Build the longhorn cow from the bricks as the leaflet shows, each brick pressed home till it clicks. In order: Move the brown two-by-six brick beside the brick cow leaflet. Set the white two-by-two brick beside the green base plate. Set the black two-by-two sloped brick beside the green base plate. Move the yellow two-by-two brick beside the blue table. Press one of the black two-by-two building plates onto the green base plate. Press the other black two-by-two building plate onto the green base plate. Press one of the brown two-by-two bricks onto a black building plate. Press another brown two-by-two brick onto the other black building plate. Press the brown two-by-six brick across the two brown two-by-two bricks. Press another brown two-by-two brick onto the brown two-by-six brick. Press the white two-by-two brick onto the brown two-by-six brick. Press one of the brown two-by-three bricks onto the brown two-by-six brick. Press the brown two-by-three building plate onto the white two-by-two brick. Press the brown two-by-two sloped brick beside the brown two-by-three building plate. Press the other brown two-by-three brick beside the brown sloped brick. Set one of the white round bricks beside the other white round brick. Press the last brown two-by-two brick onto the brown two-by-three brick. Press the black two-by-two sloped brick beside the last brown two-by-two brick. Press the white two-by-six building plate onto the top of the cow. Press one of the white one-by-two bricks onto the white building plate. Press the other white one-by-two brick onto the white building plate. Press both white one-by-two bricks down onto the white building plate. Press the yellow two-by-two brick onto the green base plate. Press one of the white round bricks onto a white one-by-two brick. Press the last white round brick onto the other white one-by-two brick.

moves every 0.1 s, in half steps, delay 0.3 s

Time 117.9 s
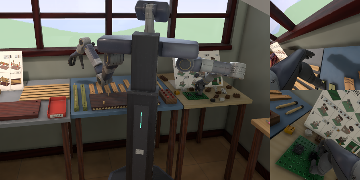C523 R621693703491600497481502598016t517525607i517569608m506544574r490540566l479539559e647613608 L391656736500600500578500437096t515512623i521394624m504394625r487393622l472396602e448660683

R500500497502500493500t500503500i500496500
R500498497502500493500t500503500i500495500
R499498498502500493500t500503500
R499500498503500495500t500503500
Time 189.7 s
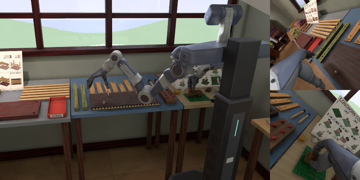C523 R606679692499600499479501598025t515527624i524567625m506568625r490543556l478542551e685626697 L445656635500600500599500487096t515512623i521394624m504394625r487393622l472396602e521660618

R502508499
R502510499
R502514499499500498500
R502518499
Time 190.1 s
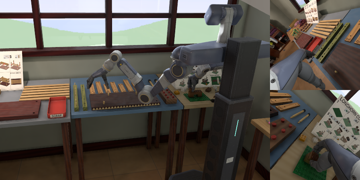C523 R606680692499600499479501598025t516527624i524567625m506568625r490543556l478542551e685627696 L445656635500600500599500487096t515512623i521394624m504394625r487393622l472396602e521660618

hold
R503514498
Rt504536484m500484494
hold
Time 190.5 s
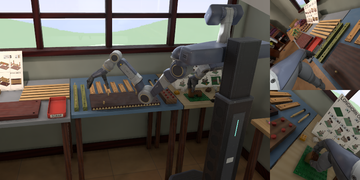C523 R606681692499600499479501598025t515527624i524567625m506567624r490543556l478542551e685627696 L445656635500600500599500487096t515512623i521394624m504394625r487393622l472396602e521660618

hold
R502506499
R502500499
R501500502
R501500507
R500500513e501490502
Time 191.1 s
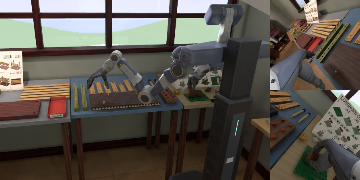C523 R606681692500600499479501598025t516527624i524567625m507567624r490543556l478542551e685627696 L445656635500600500599500487096t515512623i521394624m504394625r487393622l472396602e521661618

R498500517e502488503
R498500517t504536485i497482494
R498500517
R498500514
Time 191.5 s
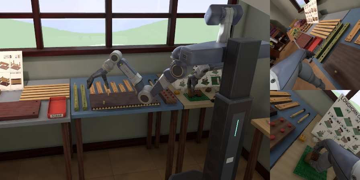C523 R606681694500600499479501598025t515527624i524567625m507568625r490543556l478542551e685626697 L445656635500600500599500487096t515512623i521394624m504394625r487393622l472396602e521661618

R499502508
R501502504t504535485
hold
hold
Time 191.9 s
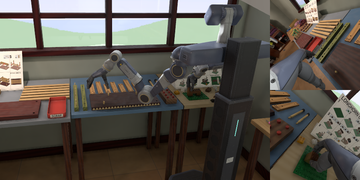C523 R605681698500600499479501598025t515527624i524567625m507567624r490543556l478542551e686625697 L445656635500600500599500487096t515512623i521394624m504394625r487393622l472396602e521661618

hold
Rt501518495i499491498m499492497
Rt500501500i500499500m500499500
Rt500499500i500501500m500501500
Rt500498500i500503500m500503500
Rt500497500i500504500m500504500
Rt500493500i500507500m500507500r500499502l500499501
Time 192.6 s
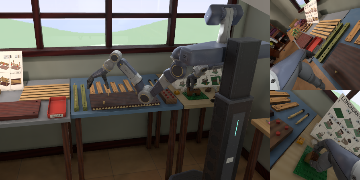C523 R605681698500600499479501598028t515525624i524568625m506568625r490543556l478542551e686625697 L445656635500600500599500487096t515512623i521394624m504394625r487393622l472396602e521661618

Rt500494500i500504500m500504500r500498506l501497503
Rt500497500r500499504l500499504
R502490499r500499503l500499503
R502474499t500501500r500499505l501499505
